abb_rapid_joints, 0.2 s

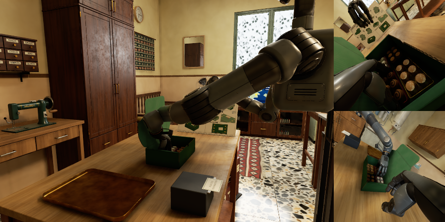R joints 6 28 11 115 67 -90 -42, 514 -275 170, 9 14 -99, 52 84 17, 28, tips 17 24 124, 26 69 125, 6 69 124, -15 69 121. L joints 52 32 -64 76 86 -49 -51, 592 8 25, 9 0 -100, -2 100 0, 92, tips 17 12 122, 28 -97 125, 6 -97 124, -17 -96 121. Torso joints 695. Camera 150 899 400, 42 -89 -15, -91 -42 -1
T_ROB_R: MoveAbsJ [6.5,27.7,10.8,114.8,66.8,-90.3,-42.1], vmax, fine, tool0;
T_ROB_R: g_MoveTo 28.2;
T_ROB_R: Set_thumb [17.1,24.4,123.8];
T_ROB_R: Set_index [25.5,69.0,124.7];
T_ROB_R: Set_middle [5.6,69.2,124.5];
T_ROB_R: Set_ring [-14.6,69.4,120.7];
T_ROB_L: MoveAbsJ [51.7,31.9,-63.8,76.0,86.3,-49.3,-50.7], vmax, fine, tool0;
T_ROB_L: g_MoveTo 92.5;
T_ROB_L: Set_thumb [16.9,11.8,122.2];
T_ROB_L: Set_index [28.2,-97.0,125.0];
T_ROB_L: Set_middle [5.6,-97.3,124.3];
T_ROB_L: Set_ring [-17.0,-96.4,121.4];
Set_torso [694.8];

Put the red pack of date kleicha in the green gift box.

T_ROB_R: MoveAbsJ [6.7,27.8,10.8,114.5,66.8,-90.3,-42.1], vmax, fine, tool0;
T_ROB_R: g_MoveTo 28.4;
T_ROB_R: Set_thumb [17.1,24.3,123.8];
T_ROB_R: Set_index [25.9,69.8,124.5];
T_ROB_R: Set_middle [5.6,69.7,124.5];
T_ROB_R: Set_ring [-14.9,69.5,121.0];
T_ROB_L: MoveAbsJ [52.1,31.2,-64.4,74.9,85.9,-49.8,-50.3], vmax, fine, tool0;
T_ROB_L: g_MoveTo 77.1;
T_ROB_L: Set_thumb [16.9,3.8,125.2];
T_ROB_L: Set_index [29.2,-91.0,126.0];
T_ROB_L: Set_middle [5.6,-94.3,125.3];
T_ROB_L: Set_ring [-18.0,-95.4,121.4];
